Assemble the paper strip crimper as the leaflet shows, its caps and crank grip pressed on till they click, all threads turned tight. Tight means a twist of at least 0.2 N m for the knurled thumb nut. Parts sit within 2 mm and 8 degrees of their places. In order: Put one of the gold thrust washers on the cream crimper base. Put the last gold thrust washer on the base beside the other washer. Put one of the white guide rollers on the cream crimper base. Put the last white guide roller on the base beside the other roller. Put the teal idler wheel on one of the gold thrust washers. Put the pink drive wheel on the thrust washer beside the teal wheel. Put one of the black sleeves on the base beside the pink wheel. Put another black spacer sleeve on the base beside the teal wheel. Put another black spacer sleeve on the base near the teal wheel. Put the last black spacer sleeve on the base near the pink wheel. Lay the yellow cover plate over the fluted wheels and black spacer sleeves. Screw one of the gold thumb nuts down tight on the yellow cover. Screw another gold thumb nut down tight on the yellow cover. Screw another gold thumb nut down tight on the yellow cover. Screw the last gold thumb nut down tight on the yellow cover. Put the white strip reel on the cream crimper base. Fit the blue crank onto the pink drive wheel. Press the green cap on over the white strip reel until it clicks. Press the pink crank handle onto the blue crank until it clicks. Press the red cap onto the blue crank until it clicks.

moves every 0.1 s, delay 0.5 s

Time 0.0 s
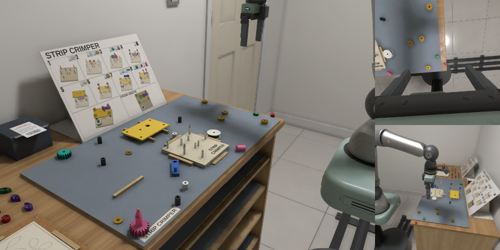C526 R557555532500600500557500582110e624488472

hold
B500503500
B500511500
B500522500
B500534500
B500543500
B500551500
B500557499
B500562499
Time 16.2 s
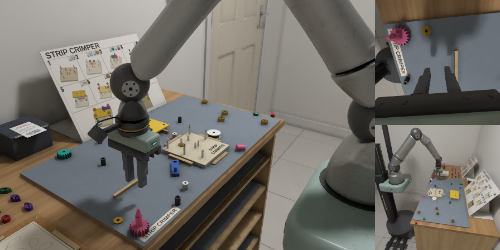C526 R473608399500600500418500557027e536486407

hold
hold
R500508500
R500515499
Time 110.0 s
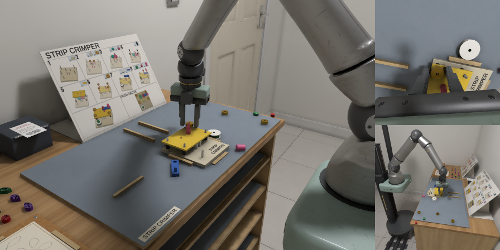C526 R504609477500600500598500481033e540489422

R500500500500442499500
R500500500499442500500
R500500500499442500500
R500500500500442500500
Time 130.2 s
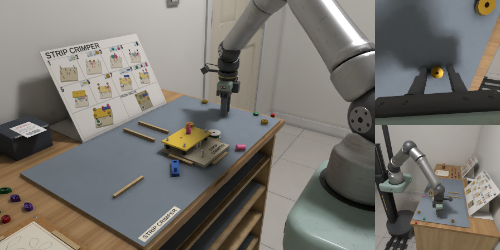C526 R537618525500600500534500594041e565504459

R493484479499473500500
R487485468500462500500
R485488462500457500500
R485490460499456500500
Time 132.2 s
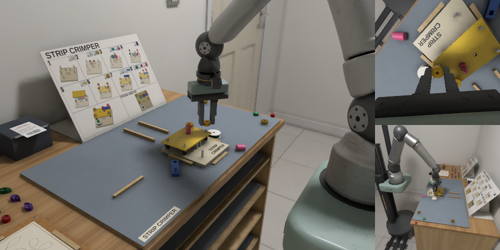C526 R516604469501600500404501473024e574482439

R499503500500499501500
R500503501
R500504501
R500504500
R500504500
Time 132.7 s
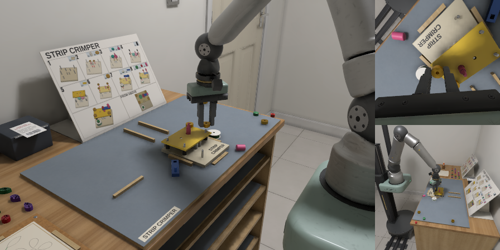C526 R516605469501600500405501469024e574483440

R500505500
R500505500
R500504500
R500503500
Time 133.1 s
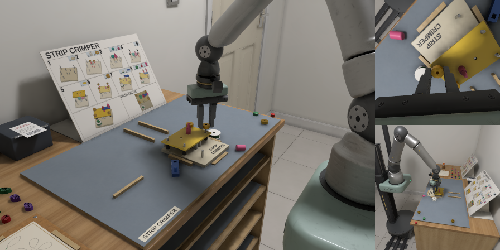C526 R516606469500600500405500468024e573483441

hold
hold
R500502499500524500500
R500502499500548500500
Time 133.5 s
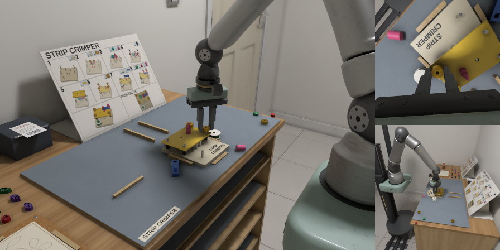C526 R516608469500600500405500468024e573484442

R499502499500556500500
R499502499499556500500
R499502500500556500500
R499502500500557500500
R499502500500557500500
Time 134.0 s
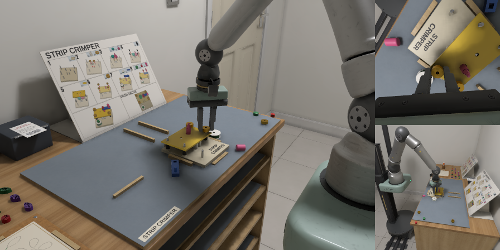C526 R516608469500600500400500492024e571484441

R499502500500556500500
R499502500500556500500
R499502500500557500500
R499502500500557500500
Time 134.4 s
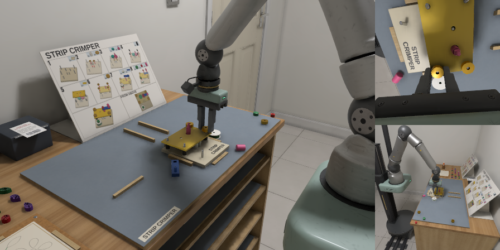C526 R516608469500600500428500569024e566482435

R499502500500557500500
R499502500500557500500
R499502501500556500500
R499502501500556500500
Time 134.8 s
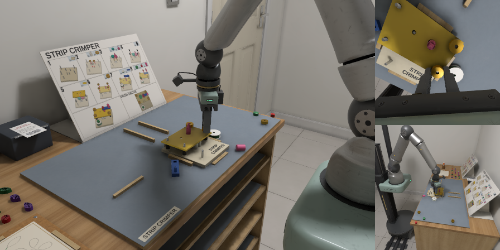C526 R516608469500600500505500600024e560481429

R499502501500557500500
R499503501501557500500
R499503501501557500500
R500503501500556500500
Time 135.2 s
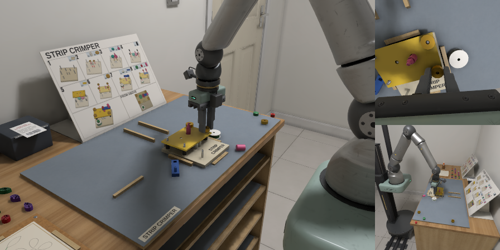C526 R516609469500600500579500562024e554481424

R500503501500556500500
R500503501500557500500
R500503501500557500500
R500503500500557499500
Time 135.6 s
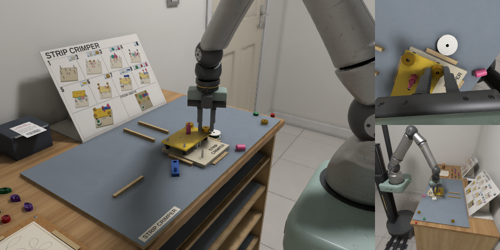C526 R516609469500600500598500481024e549482419

R500503500500552499510
R500503500500533500500
hold
hold
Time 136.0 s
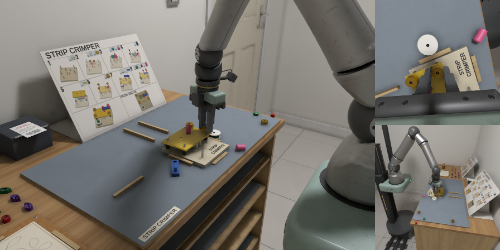C526 R516609469500600500550500414024e543483414

R500499500500496500500
R500500500500475500500
R500500500500453500500
R500500500500444500500
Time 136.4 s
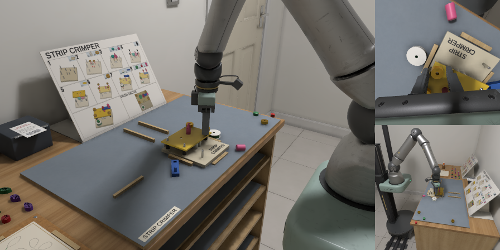C526 R516609469500600500492500400034e537486409

R500500500500442500500
R500500500500441500500
R500500501500441500500
R500499500500442500500
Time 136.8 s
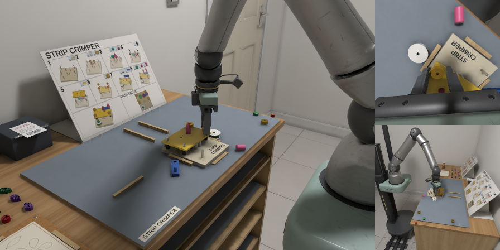C526 R516609469500600500518500402034e538486410

R500499500500442500500
R500500500500442500500
R500501500500442500500
R500500500500442500500
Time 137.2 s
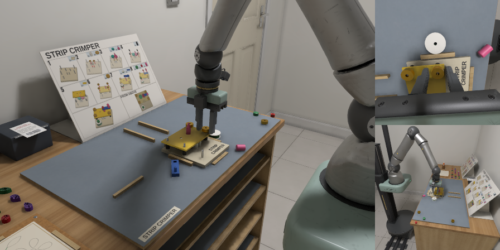C526 R516609469500600500588500452034e545483416

R500500500500442500500
R500500500500442500500
R500500500500442500500
R500500500500441500500
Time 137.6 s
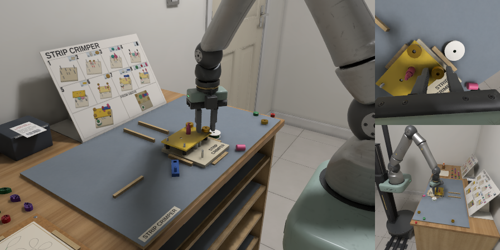C526 R516609469500600501592500538034e551482422

R500500500500442500500
R500500500500442500500
R500500500500442500500
R500500500500442500500
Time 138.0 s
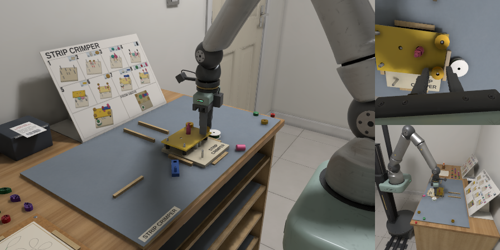C526 R516609469500600500528500596034e557481427

R500500500500441500500
R500500500500441500500
R500500500500442500500
R500500500500442500500
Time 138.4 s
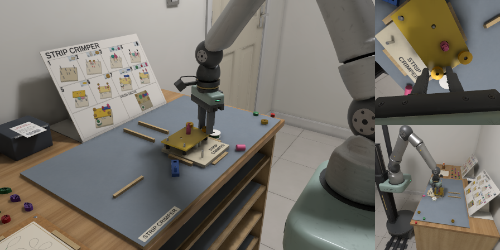C526 R516609469499600500443500582034e563482433

R500500500500446500466
R500500500500467500500
R501501500500489500500
hold
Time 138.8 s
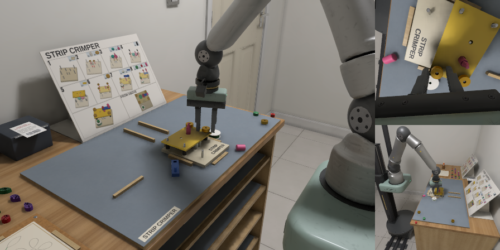C526 R516609469500600500401500517034e569484439

R500501500500505500500
R500501499500525500500
R500501499500547500500
R500501499500557500500
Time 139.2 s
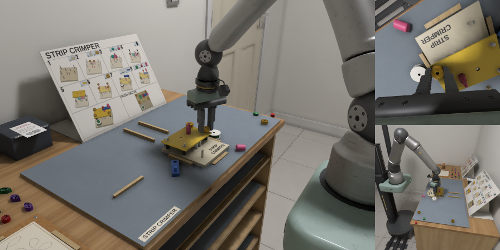C526 R516609469500600500416500446022e574486444

R500501499500559500500
R499501499500559500500
R499501499500559500500
R499501500500559500500
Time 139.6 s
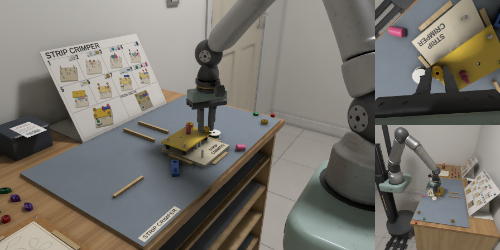C526 R516609469500600500405500469022e573485443

R499501500500559500500
R499501500500559500500
R499501500500559500500
R499501500500559500500
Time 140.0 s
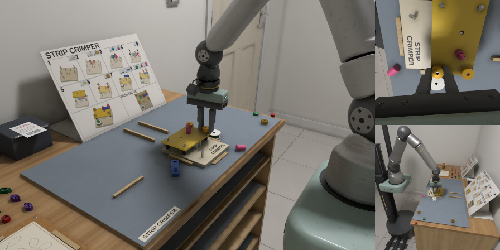C526 R516609469500600500416500554022e567483437

R499501500500559500500
R499501500500559500500
R499501500500559500500
R499501501500559500500
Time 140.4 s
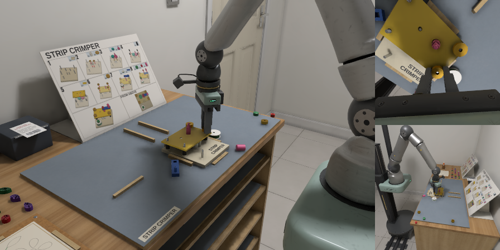C526 R516609469500600500479500598022e561482431

R499501501500559500500
R499501501500559500500
R499501501500559499500
R500501501500559499500
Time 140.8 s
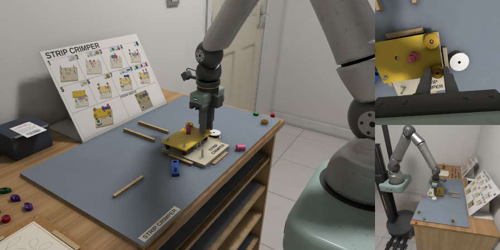C526 R516609469500600500563500577022e555481426

R500501501500559500500
R500501501500559500500
R500501501500558499500
R500501500500559499500
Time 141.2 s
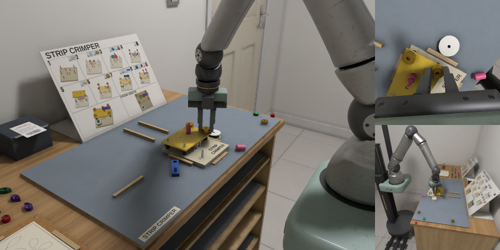C526 R516609469500600500599500488022e550482420

R500501500500555500511
R500501500500534500500
hold
hold
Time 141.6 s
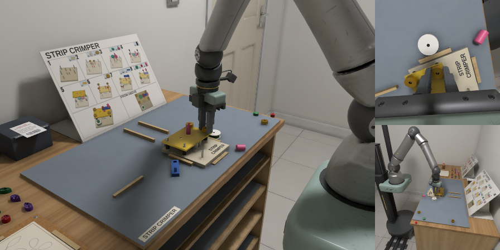C526 R516609469500600500562500421022e543484414

hold
hold
R500500500500475500500
R500500500500451500500
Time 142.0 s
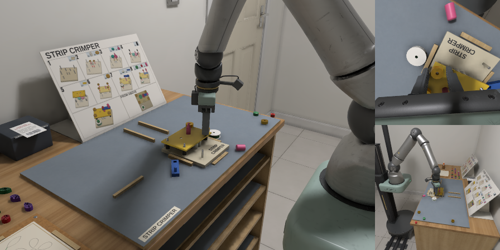C526 R516609469500600500492500400033e537486409

R501499501500443500500
R500500500500441500500
R500500500500441500500
R500500500500442500500
R500500500500442500500
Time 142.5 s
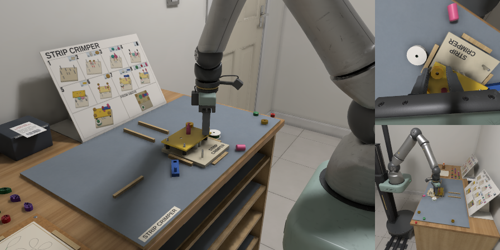C526 R516610468500600500507500400033e538486410

R500500500500442500500
R500500500500442500500
R500500500500442500500
R500500500500442500500
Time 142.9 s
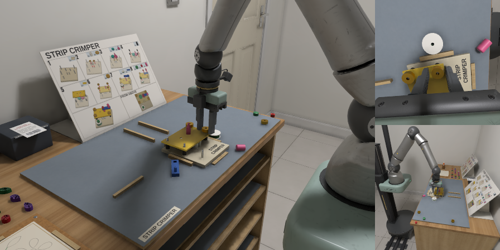C526 R516609469500600500575500434033e545483416

R500500500499441500500
R500500500499441500500
R500500500500442500500
R500500500500442500500
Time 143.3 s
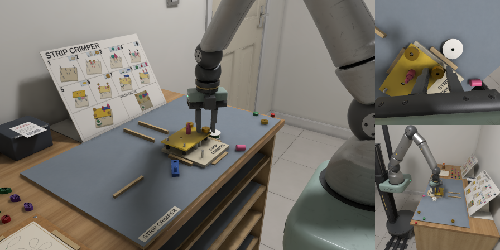C526 R516609469500600501596500528033e551482422

R500500500500442500500
R500500500500442500500
R500500500500442500500
R500500500500442500500
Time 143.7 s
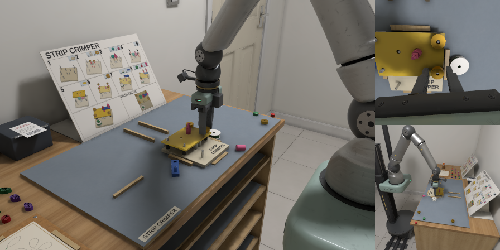C526 R516609469500600500538500592033e557482428

R500500500500441500500
R500500500500442500500
R500500500500442500500
R500501500499442500500e513505513
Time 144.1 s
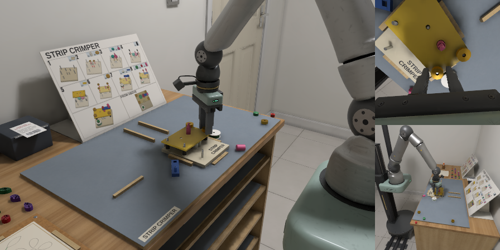C526 R516609469500600500452500588033e563482433

R501501500499446500467
R500500500500466501500
hold
R500500500500499500500
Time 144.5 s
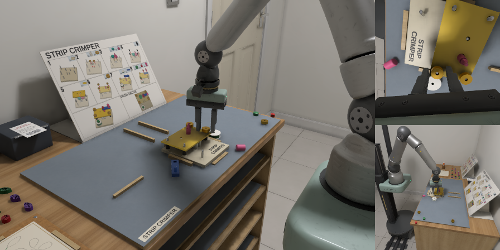C526 R516609469500600500402500517033e569484439

R500500500500505500500
R500500500500525500500
R500500500500547500500
R500500500500557500500
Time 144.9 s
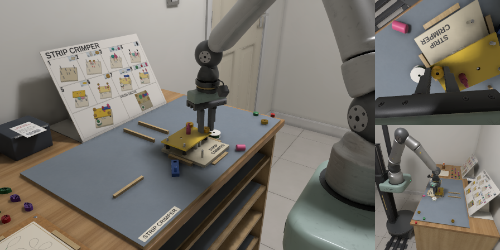C526 R516609469500600500415500447024e574486444

R500500500500558500500
R499500500500558500500
R499500500500559500500
R499500500500558500500
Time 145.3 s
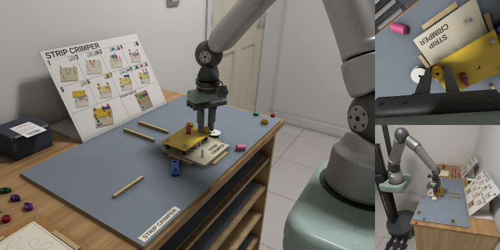C526 R516609469500600500408500460024e573485443

R499500500500558500500
R499500500500558500500
R499500500500558500500
R499500500500558500500
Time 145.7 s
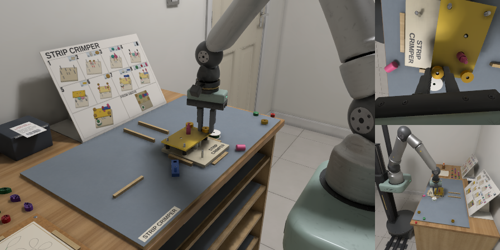C526 R516609469500600500411500545024e566483437

R499500500500559500500
R499500500500559500500
R499500500500558500500
R499500500500558500500
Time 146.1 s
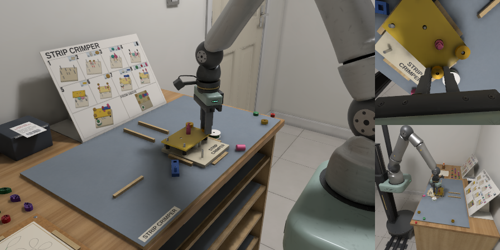C526 R516610469500600500480500598024e561482431

R499500501500559500500
R499500501500559500500
R500500501500558500500
R500500501500558500500
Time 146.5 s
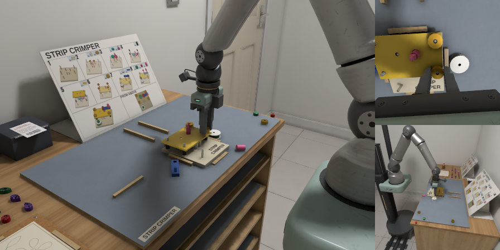C526 R516610469500600500564500577024e555481425

R500500501500558500500
R500500500500558500500
R500500500500559500500
R500500500500559499500
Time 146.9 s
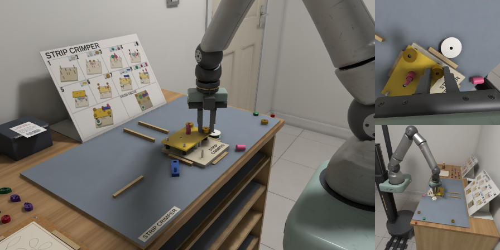C526 R516610469500600500600500498024e549482420

R500500500500554499510
R500500500500533500509
R500500500500511500500
hold
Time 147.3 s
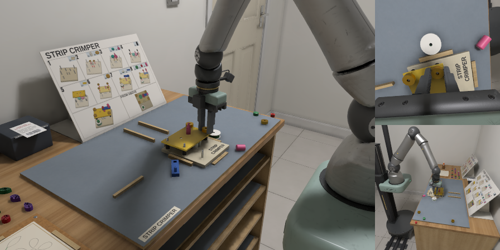C526 R516610469500600500562500421024e543484414

R500500500500496500500
R500500500500476500500
R501500500500455500500
R500500500500446500500
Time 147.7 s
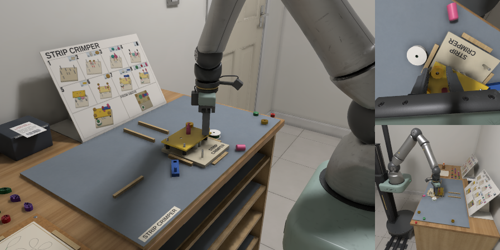C526 R516610469500600500495500400034e537486409

R500500500500445500500
R500500500500445500500
R500500500500444500500
R500500500500445500500
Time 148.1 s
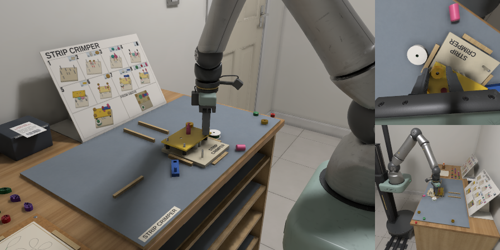C526 R516610469500600500507500400033e538486410

R500500500500445500500
R500500500500445500500
R500500500500445500500
R500500500500445500500
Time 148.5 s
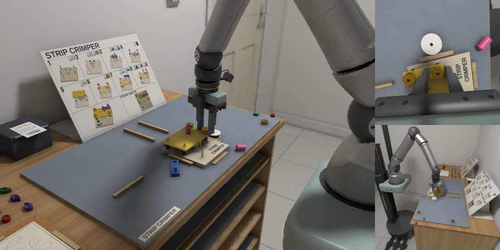C526 R516610469500600500572500430033e544483415

R500500500500445500500
R500500500500445500500
R500499500500444500500
R500500500500444500500
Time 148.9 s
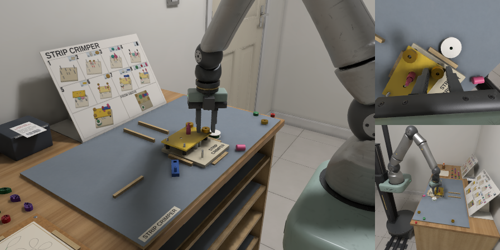C526 R516610469500600500598500518033e550482421

R500500500500445500500
R500500500500445500500
R500500500500445500500
R500500500500445500500
